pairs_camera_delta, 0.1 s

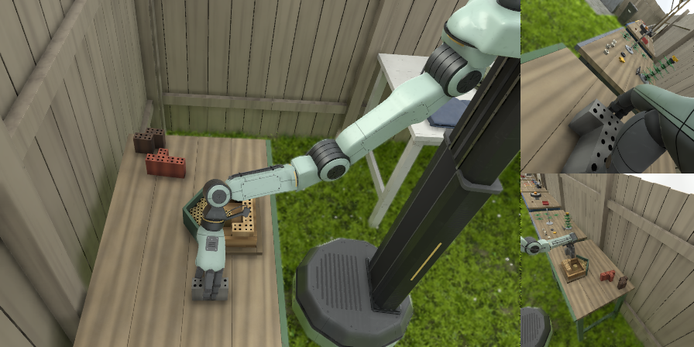R -150 300 1200, -24 66 71, 6 74 -67, 115, tips 19 -12 148, 31 124 149, 8 124 150, -14 48 79. Base. Camera 1174, 10 -67 -73

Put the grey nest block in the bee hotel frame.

position x=+0 y=+0 z=+0 rotation rx=+0.0 ry=+0.0 rz=+0.0 grip=-3 thumb thumb_x=+0 thumb_y=+5 thumb_z=+1 index index_x=+0 index_y=-4 index_z=+1 middle middle_x=+0 middle_y=-1 middle_z=+0 ring ring_x=+0 ring_y=+0 ring_z=-1
